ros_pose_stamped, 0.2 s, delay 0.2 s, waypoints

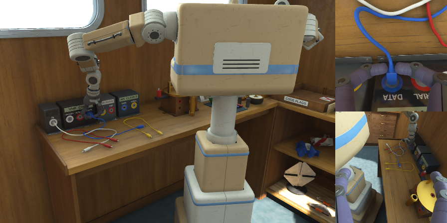R 318 -118 451, -26 86 -44, 93 34 11, 126, tips 0 -74 146, 0 74 147. L 338 578 46, 22 14 -97, -51 86 0, 10, tips 0 14 130, 0 -13 131. Base. Camera -966 343 562, 93 -11 -35, -11 -99 2
right_pose: {position: {x: 0.3176, y: -0.1180, z: 0.4513}, orientation: {x: -0.461, y: -0.712, z: -0.342, w: 0.406}}
right_gripper: {position: 0.1261}
right_thumb: {thumb_x: 0.0000, thumb_y: -0.0744, thumb_z: 0.1461}
right_index: {index_x: 0.0000, index_y: 0.0736, index_z: 0.1467}
left_pose: {position: {x: 0.3377, y: 0.5776, z: 0.0464}, orientation: {x: -0.263, y: 0.956, z: 0.036, w: 0.126}}
left_gripper: {position: 0.0097}
left_thumb: {thumb_x: 0.0000, thumb_y: 0.0135, thumb_z: 0.1302}
left_index: {index_x: 0.0000, index_y: -0.0128, index_z: 0.1313}
base: {forward: 0.0000, left: 0.0000, turn_left: 0.000}

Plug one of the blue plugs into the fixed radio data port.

right_pose: {position: {x: 0.3177, y: -0.1185, z: 0.4511}, orientation: {x: -0.461, y: -0.711, z: -0.341, w: 0.406}}
left_pose: {position: {x: 0.3478, y: 0.5830, z: 0.0485}, orientation: {x: -0.260, y: 0.955, z: 0.037, w: 0.137}}
left_gripper: {position: 0.0000}
left_thumb: {thumb_x: 0.0000, thumb_y: -0.0085, thumb_z: 0.1132}
left_index: {index_x: 0.0000, index_y: 0.0202, index_z: 0.1023}
